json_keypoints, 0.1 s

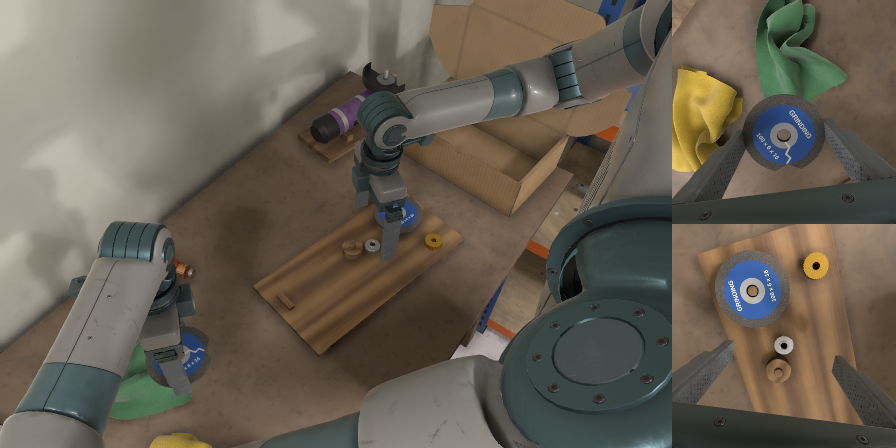R 438 -244 876, -1 0 -100, -76 65 1, 127. L 553 164 913, -1 0 -100, 72 -69 0, 99. Base. Camera 148 402 1730, 32 -55 -77, -85 -52 2
{"right": {"points": [439.1, -243.7, 995.9, 494.1, -291.3, 875.4, 382.0, -196.0, 876.4]}, "left": {"points": [553.7, 164.3, 1033.5, 595.8, 123.0, 913.3, 510.1, 205.1, 913.7]}, "base": [0.0, 0.0, 0.000]}

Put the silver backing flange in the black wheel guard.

{"right": {"points": [437.9, -244.2, 973.4, 481.5, -281.4, 853.5, 394.3, -207.3, 853.4]}, "left": {"points": [553.7, 164.1, 1033.8, 592.2, 126.2, 913.7, 513.6, 201.6, 914.0]}, "base": [0.0, 0.1, 0.000]}
